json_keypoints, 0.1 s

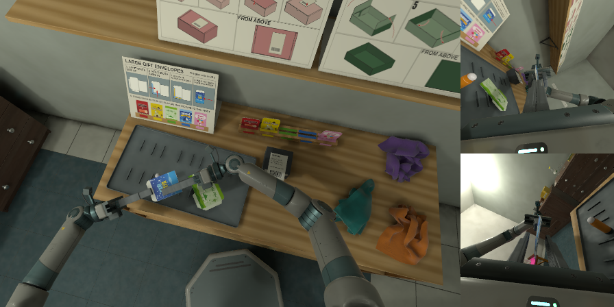R 511 190 226, -21 97 -11, 34 -3 -94, 42. L 514 254 225, 22 -97 11, -34 3 94, 0. Base. Camera 281 1 1131, 35 -6 -93, -14 -99 1
{"right": {"points": [536.5, 73.1, 239.2, 500.3, 190.6, 254.8, 521.5, 188.6, 196.7]}, "left": {"points": [488.1, 370.6, 211.6, 510.5, 254.5, 234.5, 517.4, 253.9, 215.7]}, "base": [0.0, 0.0, 0.000]}

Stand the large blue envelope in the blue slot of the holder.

{"right": {"points": [518.0, 94.2, 231.9, 481.8, 211.7, 247.7, 503.0, 209.8, 189.6]}, "left": {"points": [488.1, 370.7, 211.6, 510.5, 254.6, 234.4, 517.4, 253.9, 215.6]}}
